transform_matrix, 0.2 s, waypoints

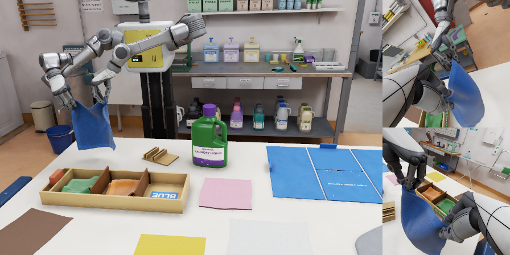R 651 -206 286, -15 32 -94, 94 34 -4, 0, tips 17 39 136, 23 56 136, 6 54 137, -11 52 131. L 657 -54 313, -1 0 -100, -40 92 0, 0, tips 17 -42 135, 26 -54 136, 7 -53 136, -11 -51 132. Base. Camera 1940 533 746, -91 -14 -40, -13 99 -4
right matrix: -0.306 0.940 -0.152 0.651 0.886 0.339 0.316 -0.206 0.349 -0.038 -0.936 0.286; gripper: 0.000; thumb: 0.017 0.039 0.136; index: 0.023 0.056 0.136; middle: 0.006 0.054 0.137; ring: -0.011 0.052 0.131
left matrix: -0.918 -0.397 -0.010 0.657 -0.397 0.918 0.000 -0.054 0.009 0.004 -1.000 0.313; gripper: 0.000; thumb: 0.017 -0.042 0.135; index: 0.026 -0.054 0.136; middle: 0.007 -0.053 0.136; ring: -0.011 -0.051 0.132
base: 0.000 0.000 0.000

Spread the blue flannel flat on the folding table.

right matrix: -0.305 0.950 -0.070 0.676 0.939 0.312 0.144 -0.213 0.158 -0.022 -0.987 0.296; thumb: 0.020 0.068 0.125; index: 0.021 0.040 0.131; middle: 0.006 0.044 0.132; ring: -0.011 0.051 0.131
left matrix: -0.641 -0.767 0.001 0.679 -0.767 0.641 -0.005 -0.040 0.003 -0.004 -1.000 0.302; thumb: 0.020 -0.067 0.125; index: 0.022 -0.040 0.130; middle: 0.006 -0.045 0.132
base: 0.000 0.000 -0.001
